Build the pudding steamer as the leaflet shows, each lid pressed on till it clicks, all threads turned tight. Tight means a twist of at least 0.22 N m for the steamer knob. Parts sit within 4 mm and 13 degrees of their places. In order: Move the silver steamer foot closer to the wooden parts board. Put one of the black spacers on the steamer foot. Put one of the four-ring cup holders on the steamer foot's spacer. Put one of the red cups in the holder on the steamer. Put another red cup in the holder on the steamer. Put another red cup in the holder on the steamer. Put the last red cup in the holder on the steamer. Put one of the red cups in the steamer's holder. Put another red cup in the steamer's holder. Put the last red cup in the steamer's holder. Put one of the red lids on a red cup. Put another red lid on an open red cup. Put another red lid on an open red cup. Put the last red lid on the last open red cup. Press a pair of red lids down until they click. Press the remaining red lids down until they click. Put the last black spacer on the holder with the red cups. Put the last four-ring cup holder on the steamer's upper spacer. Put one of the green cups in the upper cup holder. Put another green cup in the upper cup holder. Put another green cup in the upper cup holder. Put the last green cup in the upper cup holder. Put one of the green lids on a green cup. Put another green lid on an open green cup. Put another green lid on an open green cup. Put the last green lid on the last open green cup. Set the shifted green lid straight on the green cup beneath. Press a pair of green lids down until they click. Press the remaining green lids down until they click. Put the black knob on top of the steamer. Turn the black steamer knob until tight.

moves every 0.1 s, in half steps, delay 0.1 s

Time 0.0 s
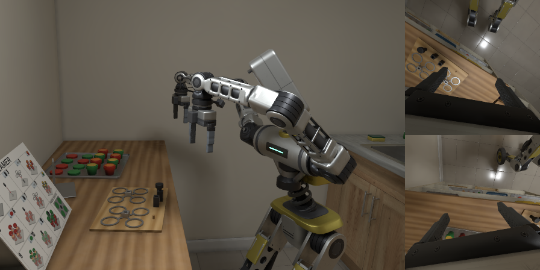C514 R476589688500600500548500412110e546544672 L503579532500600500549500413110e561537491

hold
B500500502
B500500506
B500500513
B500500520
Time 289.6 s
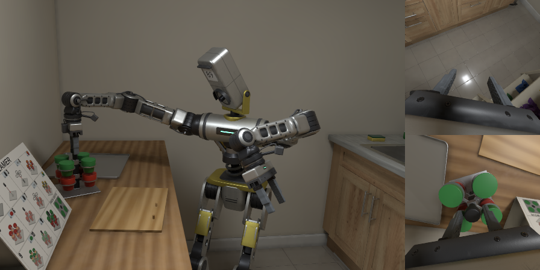C514 R374608595500600500559500419046e417562652 L561607482549581468445500417072e592557542

R500500500500496500500
hold
R500500500500500500460
R500500500500500500460
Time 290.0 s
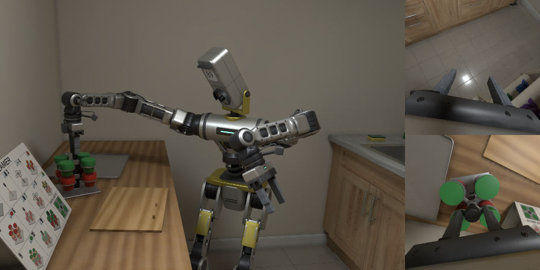C514 R374608595500600500561500421034e417562652 L561607482549581468445500417072e592557542

R500500500500500500466
hold
R501500499500508500500
R501502499500546500500
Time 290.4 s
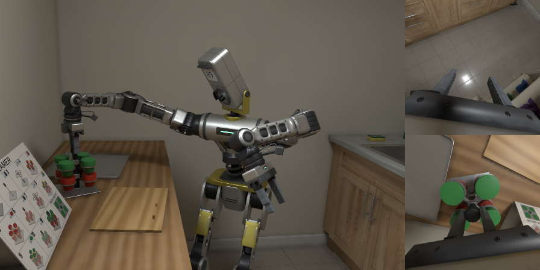C514 R373608595500600500560500420032e417562652 L561607482549581468445500417072e592557542

R501504499500586500500
R500506500500608500500e499502501
R500506500500612500500
R500508500501612499500
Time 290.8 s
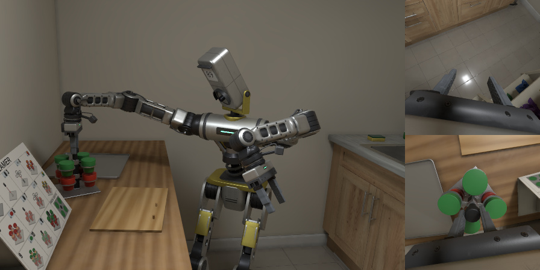C514 R373608595500600499503499400032e418562652 L561607482549581468445500417072e592557542

R500510500501612499500
R500510500501612499500
R501510501503612500500e500500500
R501510501501612499500e499504501
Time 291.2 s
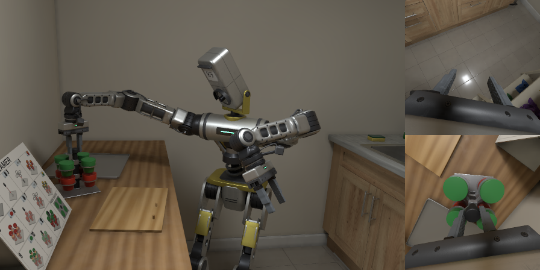C514 R373608595499600499429499429032e418560652 L561607482549581468445500417072e592557542

R501510501501612499500e500500500
R501510501501614499500e501498501
R503510500501614499500e500500500
R503510500501612499500
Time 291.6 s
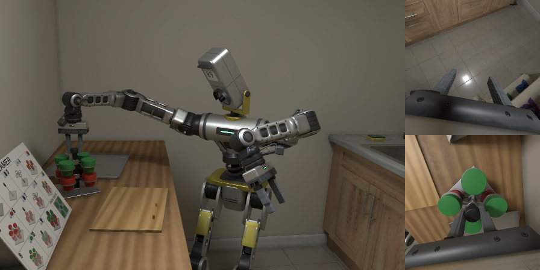C514 R373608595499600500401499514032e418560652 L561607482549581468445500417072e592557542

R503510500501612499500
R503510500501612499500
R503510500501612499500
R503510500501612499500
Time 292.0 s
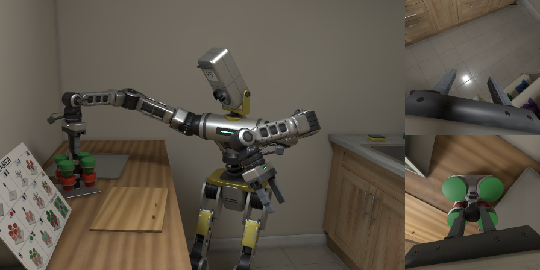C514 R373608595499600500434499575032e419558651 L561607482549581468445500417072e592557542

R503510500501612499500
R503510500500612497500e500500500
R503510500500612497500e500500500
R503510500501612499500e501498499
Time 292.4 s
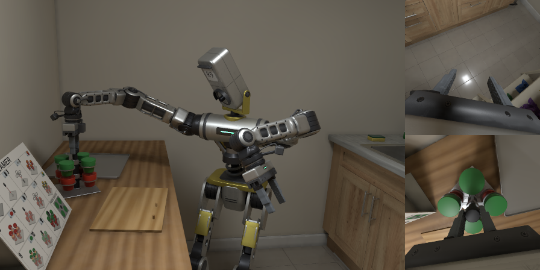C514 R373608595499600500509500600032e420557650 L561607482549581468445500417072e592557542

R501510499501612499500e503496497
R501510499501612499500e503496497
R501508499500612500500
R501508499500612500500
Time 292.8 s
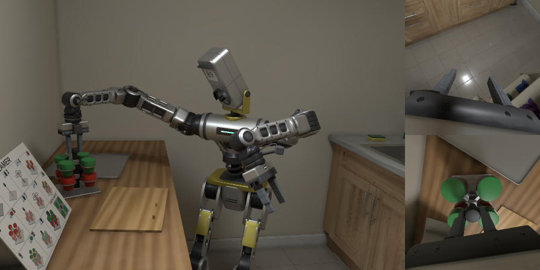C514 R373608595499600500579500562032e420555650 L561607482549581468445500417072e592557542

R501508499500612500500
R501508499500612500500
R501508499500606500500
R501508499500568500500e500500500
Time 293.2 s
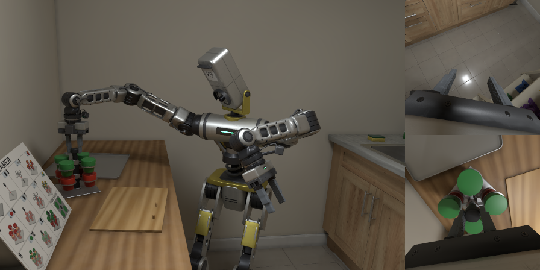C514 R373608595500600500599500486032e421553649 L561607482549581468445500417072e592557542

R501508499500526500500
hold
hold
R501508499500500500514
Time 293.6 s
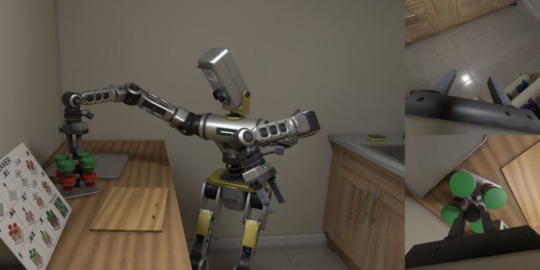C514 R373608595500600500594500466032e422552649 L561607482549581468445500417072e592557542

hold
hold
hold
R499500501500492500500
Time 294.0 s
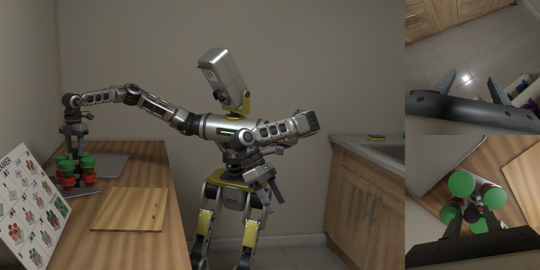C514 R374609595500600500594500466046e421553649 L561607482549581468445500416072e592557542

R500496500500454500500
R500494500500414500500
R500494500500392500500
R500498500499388499500
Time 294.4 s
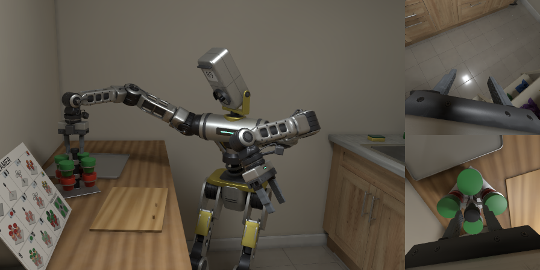C514 R374608595500600500600500507046e421553649 L561607482549581468445500417072e592557542

R500500500499388499500
R500502500500390500500
R500500500500388500500e493514504
R500500500500388500500
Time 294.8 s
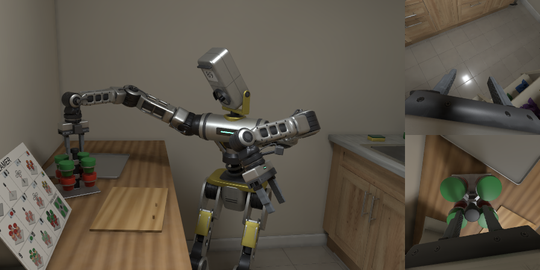C514 R374608595500600500555500584046e420556650 L561607482549581468445500417072e592557542

R499500501500388500500
R500500500500388500500
R500500500499388499500
R500500500499390499500
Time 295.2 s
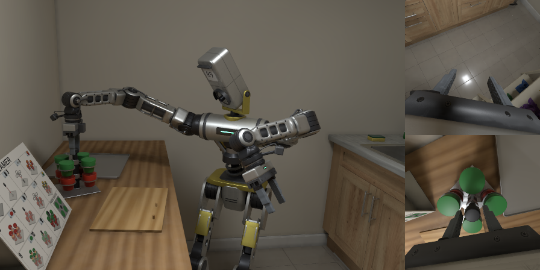C514 R374608595500600501487499599046e419557650 L561607482549581468445500417072e592557542

R500500500500390500500
R500502500500388500500e494512500
R500502500499388499500
R500500500499388499500
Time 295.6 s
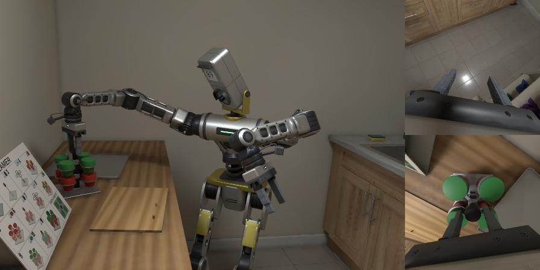C514 R374608595500600501419500558046e419558651 L561607482549581468445500417072e592557542

R500500500500388500500
R500500500500388500500
R500500500499388499500
R500500500499388499500e496512504
